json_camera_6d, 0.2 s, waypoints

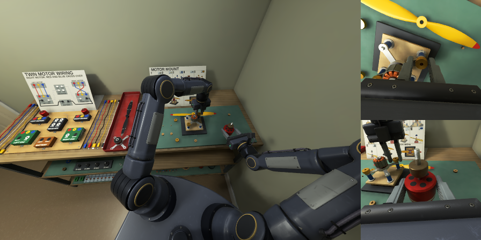R 277 56 698, -26 -57 78, 96 -21 17, 57. L 127 -44 818, 0 62 79, 95 -25 20, 31. Base. Head 20 52. Camera 715, 0 -62 -79
{"right": {"position": [0.277, 0.056, 0.698], "rotation": [-0.071, -0.794, -0.604, 0.962, -0.215, 0.169], "gripper": 0.057}, "left": {"position": [0.127, -0.044, 0.818], "rotation": [-0.322, -0.745, 0.584, 0.947, -0.254, 0.198], "gripper": 0.031}, "base": [0.000, 0.000, 0.000], "head": [0.352, 0.901]}

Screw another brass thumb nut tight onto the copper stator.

{"right": {"position": [0.276, 0.056, 0.697], "rotation": [-0.071, -0.793, -0.605, 0.962, -0.215, 0.168], "gripper": 0.047}, "left": {"position": [0.127, -0.044, 0.818], "rotation": [-0.741, -0.529, 0.415, 0.672, -0.582, 0.458], "gripper": 0.031}, "base": [0.000, 0.000, -0.001], "head": [0.336, 0.898]}
